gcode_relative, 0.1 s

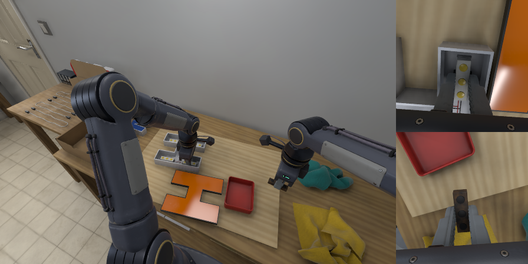R 443 -13 147, 0 0 -100, 100 0 0, 17. L 425 329 34, 0 0 -100, -95 -32 0, 17. Base. Camera 43 45 666, 61 39 -69, 53 -85 0

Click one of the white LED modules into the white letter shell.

T1 G91 G1 X0.0 Y0.0 Z0.0 A0.0 B0.0 C0.0 S0.0
T2 G91 G1 X0.0 Y-0.1 Z-2.4 A0.0 B0.0 C0.0 S0.6
